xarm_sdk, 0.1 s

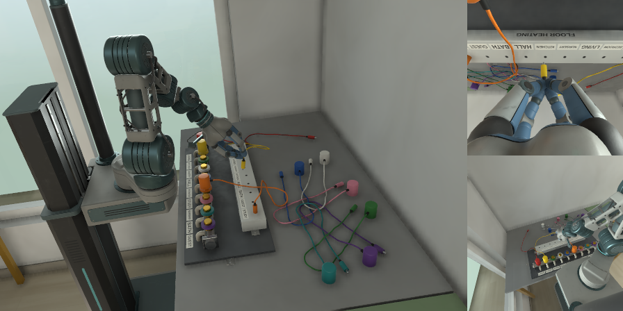R 405 33 137, 58 -3 -81, 60 69 41, 0, tips 0 -8 160, 11 0 160, 0 11 159, -12 0 160. Base. Camera 291 -1046 782, 7 85 -52, 98 -14 -10
arm.set_servo_cartesian([404.7, 33.0, 137.2, 153.2, 24.8, 126.8])
arm.set_gripper_position(0)
arm.move_thumb(0.0, -7.7, 160.2)
arm.move_index(11.4, 0.0, 160.2)
arm.move_middle(0.0, 10.8, 159.4)
arm.move_ring(-12.1, 0.0, 159.8)
base.move(0.0, 0.0, 0.0)

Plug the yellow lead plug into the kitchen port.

arm.set_servo_cartesian([404.8, 33.6, 129.8, 151.6, 25.5, 126.3])
arm.move_thumb(0.0, 3.6, 154.0)
arm.move_index(-2.3, 0.0, 153.1)
arm.move_middle(0.0, -1.2, 153.3)
arm.move_ring(1.6, 0.0, 153.4)
